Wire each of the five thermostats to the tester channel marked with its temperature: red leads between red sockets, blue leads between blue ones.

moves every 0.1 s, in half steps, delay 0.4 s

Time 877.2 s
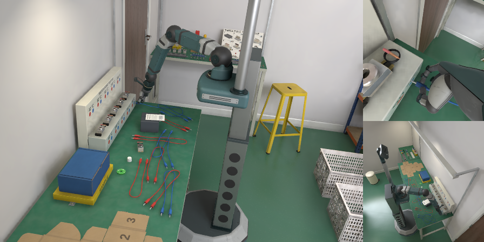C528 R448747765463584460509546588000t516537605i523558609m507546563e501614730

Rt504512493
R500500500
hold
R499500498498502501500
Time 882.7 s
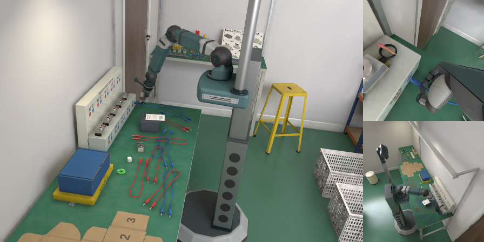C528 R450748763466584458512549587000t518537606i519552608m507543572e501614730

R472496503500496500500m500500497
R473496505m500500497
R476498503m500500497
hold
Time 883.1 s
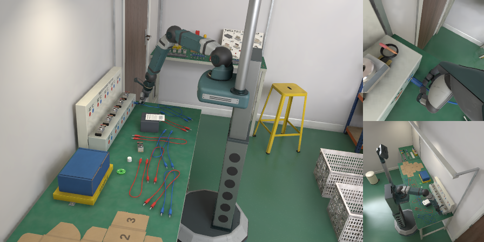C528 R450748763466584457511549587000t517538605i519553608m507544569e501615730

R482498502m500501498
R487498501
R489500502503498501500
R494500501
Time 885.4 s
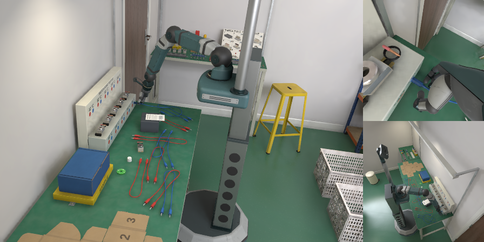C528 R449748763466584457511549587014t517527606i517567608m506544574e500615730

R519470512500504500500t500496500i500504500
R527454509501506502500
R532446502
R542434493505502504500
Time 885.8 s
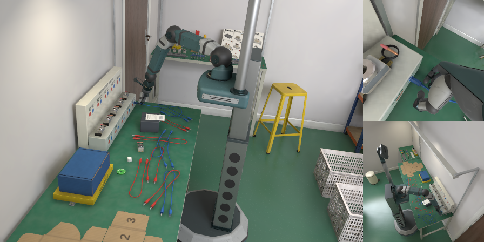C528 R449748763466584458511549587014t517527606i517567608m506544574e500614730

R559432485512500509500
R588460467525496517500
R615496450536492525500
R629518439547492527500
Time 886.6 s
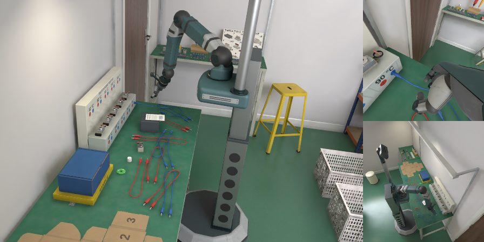C528 R474732758453585475505531595019t517523606i517571608m506544575e510593731

R525560487
R505544497503500501500
hold
hold
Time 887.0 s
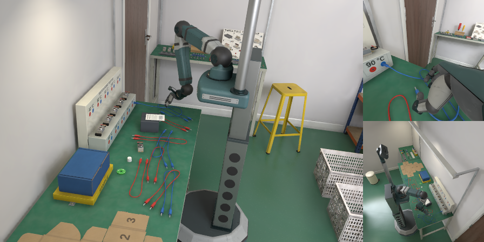C528 R495738748442582499501503600019t517523606i517571608m506544575e512608739

hold
R486516508500498500500
R474530519
R469540522500498500500
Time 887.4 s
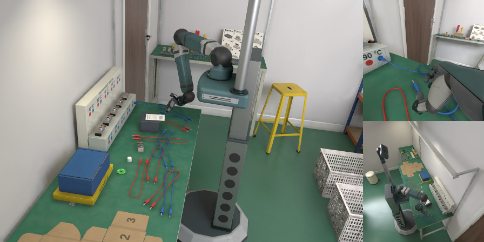C528 R496745748441581501501500600019t517523606i517571608m506544575e512620742

R470538521500498500500
R481536514
R491530508
R499520503
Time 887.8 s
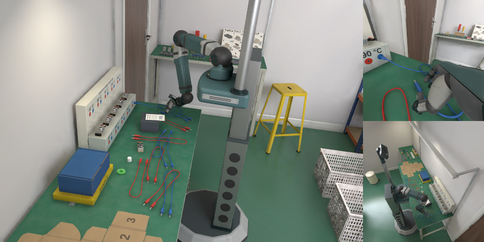C528 R493748750441581500500500600019t517523606i517571608m506544575e511623741

hold
hold
Rt500505501i500496501
hold
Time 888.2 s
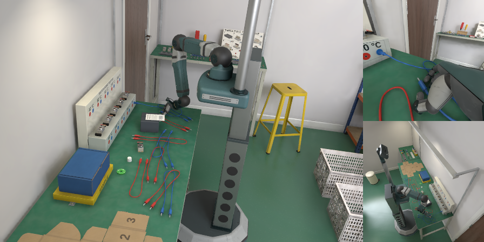C528 R489755753441581499499500600019t517523606i517571607m506544575e510629740

Ri500495500
Rt499503500i500495500
Ri500495500
Rt499502500
Rt498497500i500495501
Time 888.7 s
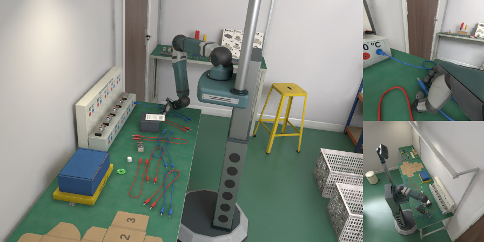C528 R489755753441581500499500600016t518525607i518568608m506544575e510629741

hold
Ri500495500
Ri501495500
Ri500495500
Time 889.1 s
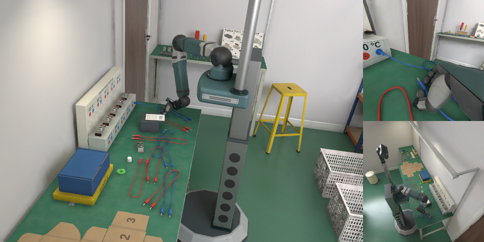C528 R489755753441581500499500600011t519528607i518564607m506544575e511629741

Ri500495500
Ri500495500
hold
Ri500495500
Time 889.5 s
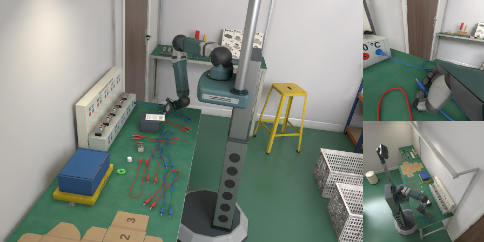C528 R489755753441581500499500600011t518526606i518559608m506544574e511629741

Rt499502500i500498499m500500499
Rt500508498i501493496m500500497
Rt501514495i503489492
Rt501514495i503489492m500500497
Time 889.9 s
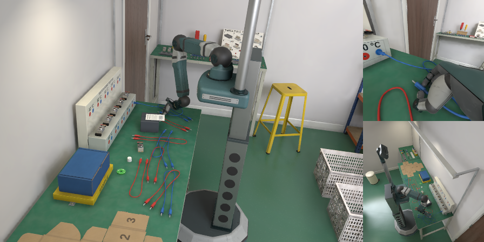C528 R489755753441581500499500600008t518526606i519555608m506544574e511629741

R500498500t501514494i503485491m500500497
R500490500m500500497
R500482500t500511494i503483489m500500497
R499474498500500500500t500507496i503486491m500500497
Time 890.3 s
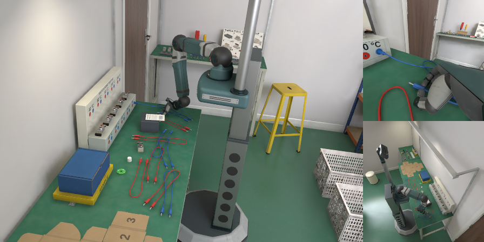C528 R489755753441581499499500600003t518531605i519553607m506544572e510629741

R499470498t500502497i502490493m500500497
R500472500m500500497
R500482500m500500497
Rt499502498i502490494m500500497
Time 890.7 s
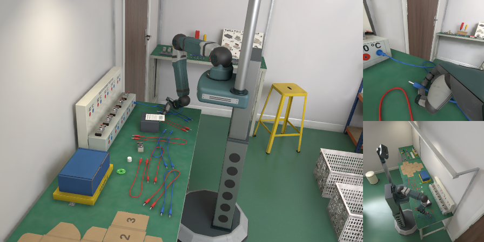C528 R490754753441581499499500600001t518533606i519554609m506544569e510627741

hold
R498500501
hold
hold
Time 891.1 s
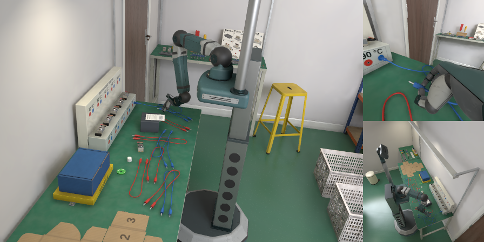C528 R490749753441581499499500600001t518533606i519554609m506544565e511622741

hold
R500496500
R500480500t501507496i501488492m500501500
R496464498497500499500t501509494i501486490
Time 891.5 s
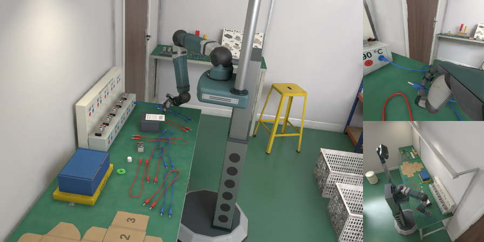C528 R489748753441581499499500600002t518532607i521553609m506544563e510622740

R482456486493498500500t502511494i502484489
R463454471487496498500t502511493
R443452458478494499500
R427448446472494496500
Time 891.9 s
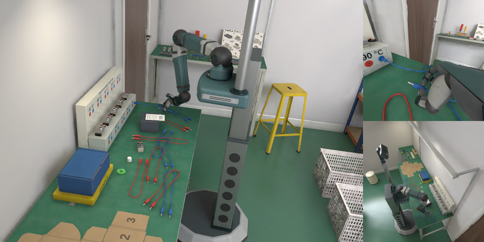C528 R489747753441581499499500600002t517532607i520553609m506544563e511620740

R413442436465496493500
R406436429460498489500t501513492i504481486
R403434426458504486500t501516490i505479484
R402434425459506483500t501519488i505477481
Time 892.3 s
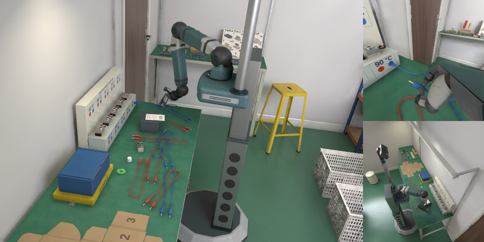C528 R483738748441581491497509600001t519533607i519554609m506545563e507608735

R399434424463508478500t502521486i506475479
R399434421465510474500t503524483i507474476
R400434423471510473500t503525482i507473474
R402436425477510474500
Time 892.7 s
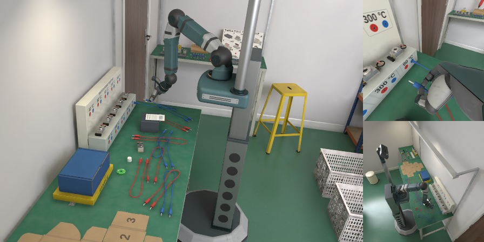C528 R465725733447579469498535594001t519533607i519553609m506545563e502588718

R406448436484508477500
R415466449488504481500
R427492470493502488500
R437512490
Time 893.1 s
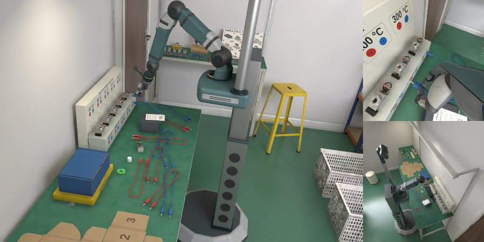C528 R446712718457577454511556582000t519534607i519553609m506545563e501576702

R450522503
R461520505500498500500
R478512502
Rt502521485i506475478m500500499
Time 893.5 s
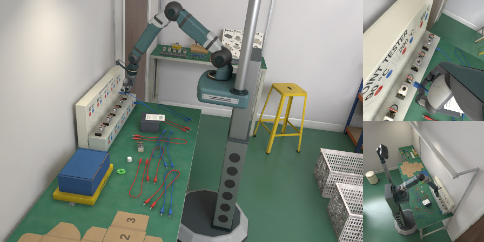C528 R429704707465578448522561576000t519534607i519554609m506545563e497578695

Rt501517488i505478482m500501498
Rt501513491i505480485
Rt500510493i504483487
hold
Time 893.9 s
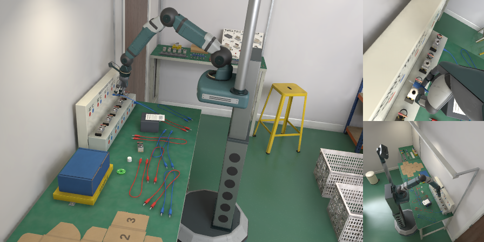C528 R420708708466578448522561576000t519534607i519554610m506545563e492585695

hold
Rm500499501
hold
R498500501501498506500
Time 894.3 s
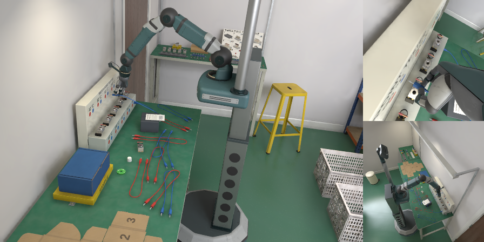C528 R420708708466578448522561576001t519534607i519553610m506546561e492585695

R493500504505494516500
R489498505507492519500
R486498504506494517500
R485498502505496511500
R483500503
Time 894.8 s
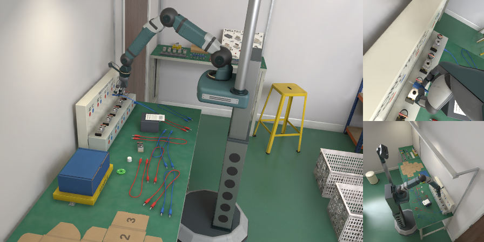C528 R420708708465578448521561577001t518533607i519553610m506545562e492585695

R486500504
hold
Rt500512492i504482486
Rt501515491i505480484m500500501
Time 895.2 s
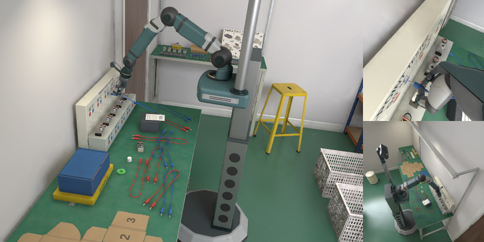C528 R417708709459576450511559580001t518533607i519553610m506545562e493584695

Rt502517489i506478481
Rt502520486i506476478
Rt503522485i507475476
Rt503524482i507473473
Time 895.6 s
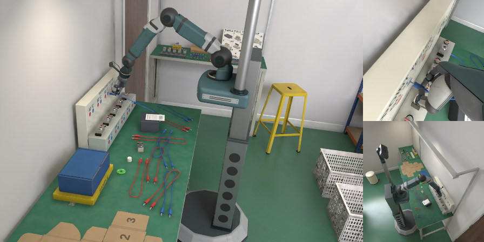C528 R416708709458576450510559580001t518533607i519553610m506545562e492585695

hold
R497500499
R488500500
R478500502499502498500
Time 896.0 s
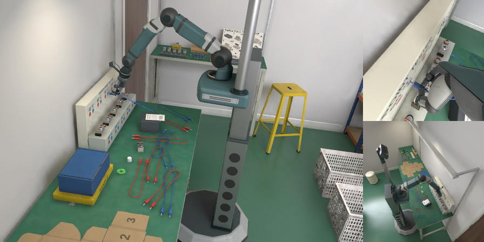C528 R416708709458576450510559580001t518533607i519553610m506545563e492585695

R469500503
R469500503
hold
R476498503t505524482i507472475
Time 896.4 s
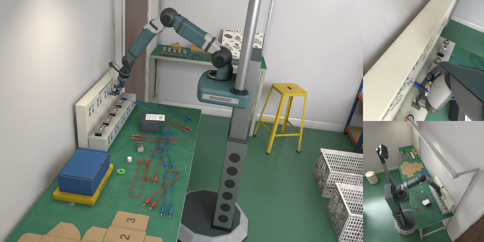C528 R415708709458576450510559580000t518534607i519554610m506545563e492585695

hold
R487500501
R494502501
R501502502
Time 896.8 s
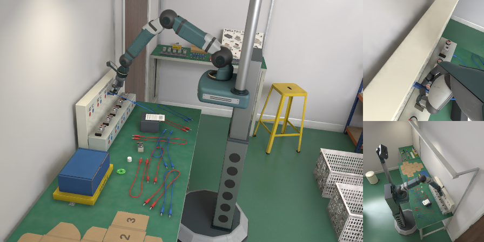C528 R412708709458576449511559580000t516535607i519554610m506545563e491587695

hold
R500502500
R500502500
hold
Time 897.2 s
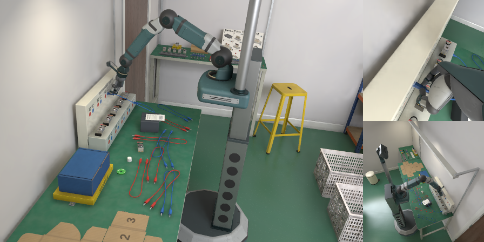C528 R412708709458576450511559580000t516535607i519554610m506545563e491587695

Rt503521487i505478482
Rt501507496i502491495
Rt500499500i500501500
Rt500497500i499503500
R497502499t500494501i499505500
Rt500488499i498515498m500499505
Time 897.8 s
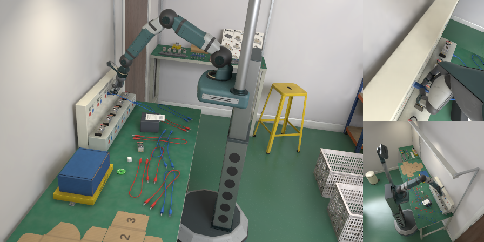C528 R412708709458576450511559580000t517535607i519554610m506545563e491587695

Rt500488499i498513497m500500506
Rt500496499i499507498m500500506
R503498501t500499499i499505499m500500506
R509488506500502500500t499497500i499507500m500499505
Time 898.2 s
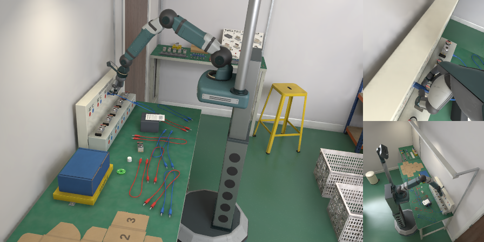C528 R412708709458576450511559580006t517530608i518558610m506545563e491587695

R517474513500504500500m500499504
R525456513t500496500
R530446507499502498500m500500501
R540436501497504495500m500500501
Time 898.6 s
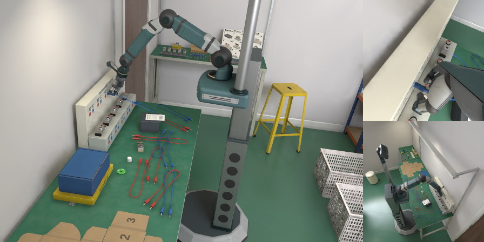C528 R412708709458576450511559580019t517523606i517569608m506544571e491587695

R555438494496506490500
R584474491493510481500
R609518486489516471500
R621546486485520465500
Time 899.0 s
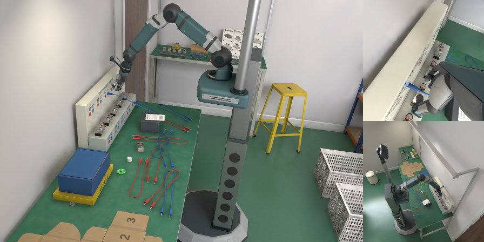C528 R418699711457576450513559579026t517518606i516575608m506543574e496579695

R621554486484522458500
R622558488483524454500
R622560488485526453500
R624560487484528451500
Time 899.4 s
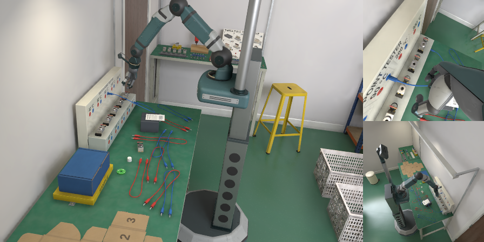C528 R436696709464578449529561574026t517518606i516575608m506543574e503570694

R623560485486528450500
R621560486486528450500
R621560486487528449500
R620558485488528451500
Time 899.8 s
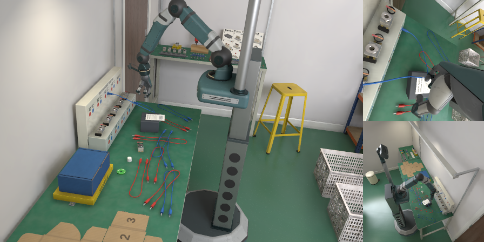C528 R458706707477581446555556562026t517518606i516575608m506543574e502572698

R622558484488528454500
R623558485489530455500
R619560487489532460500
R606560489491530466500
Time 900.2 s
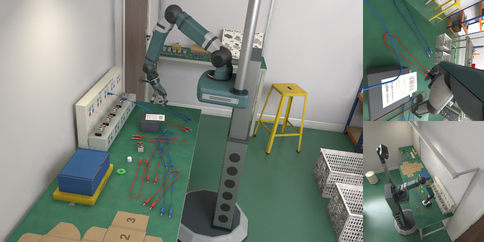C528 R487719704496580440585534540026t517518606i516575608m506543574e498582705

R587560488493526474500
R551562492495516484500
R518560496
R501538497
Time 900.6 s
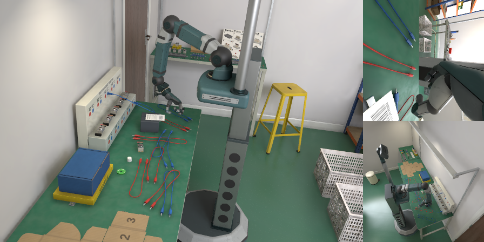C528 R513731701505574433598509518026t517518606i516575608m506543574e496598717

R497514499
hold
R500500500
hold
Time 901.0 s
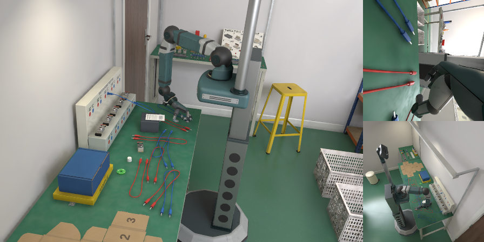C528 R522742700506571430600500508026t517518606i516575608m506543574e497614726

hold
hold
hold
hold
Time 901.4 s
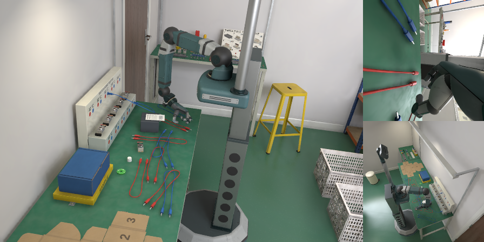C528 R522744700506572430600500508026t517518606i516575608m506543574e497616726

R499500498
hold
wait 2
R499484498507502500500
R499474498513504502500
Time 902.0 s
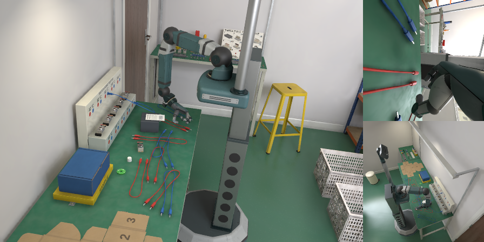C528 R522744700506572431600500508026t517518606i516575608m506543574e497616726

R498492497515504502500
R498516497513504502500
R499520498
R498510501503502501500
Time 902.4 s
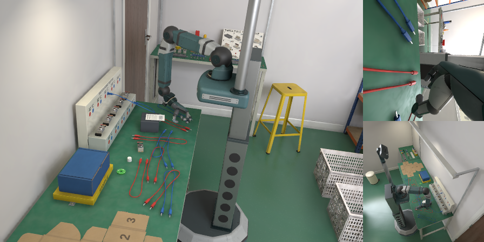C528 R522742700505574433600500508026t517518606i516575608m506543574e497614725

hold
hold
R511514491
R519530486
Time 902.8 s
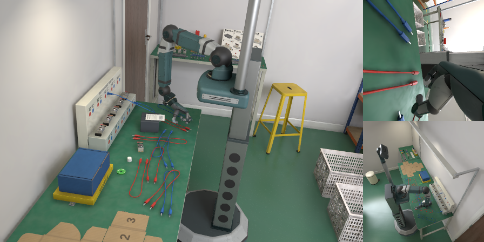C528 R521744699503578438600500506026t517518606i516575608m506543574e496612724

R524538483
R519538486
R514534489
R507528493
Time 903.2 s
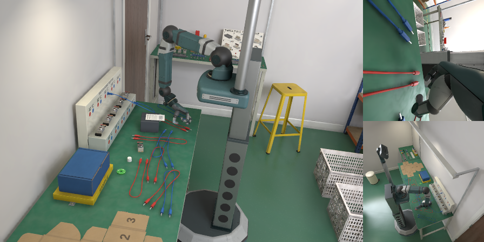C528 R523746698503579438600500505026t517518606i516575608m506543574e496613724

R502516499
R500506500
Ri500501500
hold
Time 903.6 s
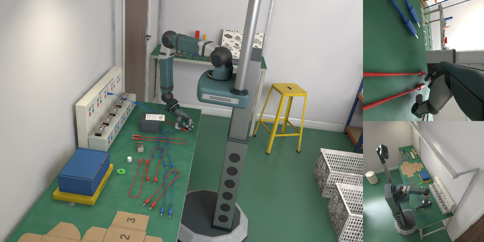C528 R526754696503579438600500505026t517518606i516575608m506543574e495621724

R500504500500500500500t501504500i501496500
hold
Rt501504500
R498502501i500496501
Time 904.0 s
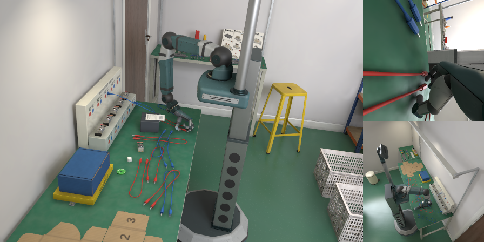C528 R526755696503579438600500505026t516518606i516575607m506543574e495622724

Rt501502501i501496501
Rt501502500i501496500
Rt500497500i501495500
Ri501495500
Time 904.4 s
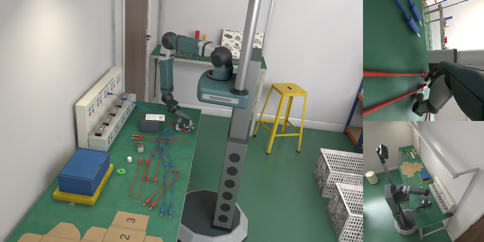C528 R527755696503579438600500505022t516521606i517573607m506543574e495623724

hold
Ri500496500
Ri500495500
hold
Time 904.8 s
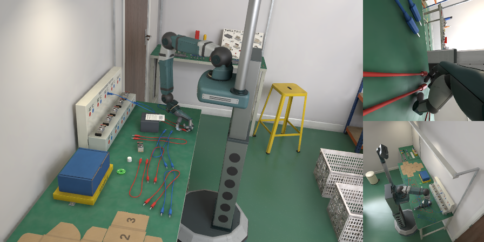C528 R527755696504579438600499505020t516522606i517570607m506543574e495623724

Rt500502500i500499500
Rt501505499i501497499m500500497
R497504502503502501500t501506499i501496499
R498502501514508500500t501506499i501495499m500500497
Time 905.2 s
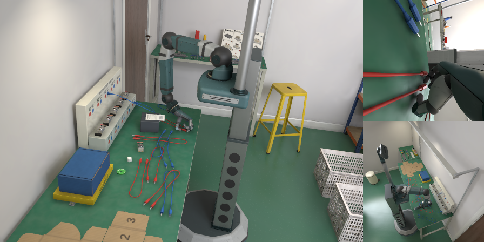C528 R527755696504579438600499505020t516520606i517567607m506543574e495623724

R498502501529516501500i501495499m500500497
R497500499541524498500t501504500i501495500m500500497
R499500498547530497500t501504500m500500497
R499500498543530497500t501504500i500496500m500500497
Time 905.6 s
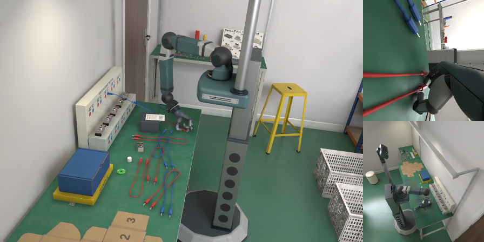C528 R527755696503580440600499504015t516524605i518564606m506543572e495623724

R499500498533526496500m500500497
R498498501518514498500t500501500i500499501m500500497
R500496500506506499500i500498500m500501498
R500486500i500498500m500501500
